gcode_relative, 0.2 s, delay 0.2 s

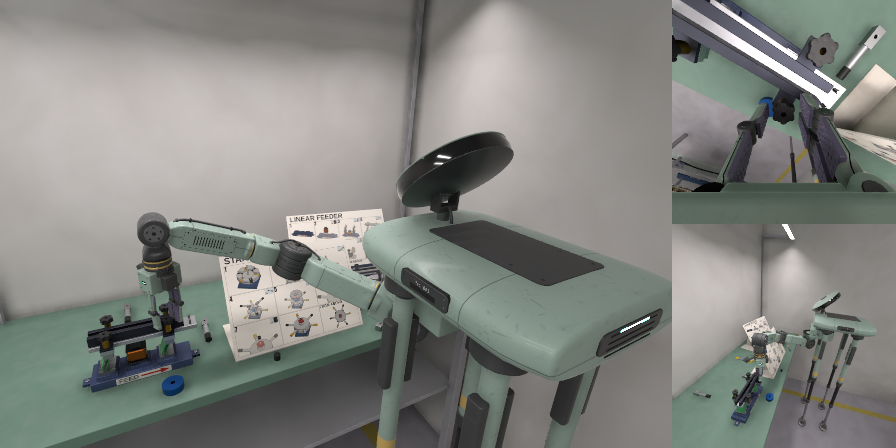R 487 589 1025, 0 0 -100, 50 -87 0, 39. Base. Camera -422 581 1580, 83 -44 -33, -46 -89 3

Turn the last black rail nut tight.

G91 G1 X0.0 Y0.0 Z0.0 A0.0 B0.0 C0.0 S0.3
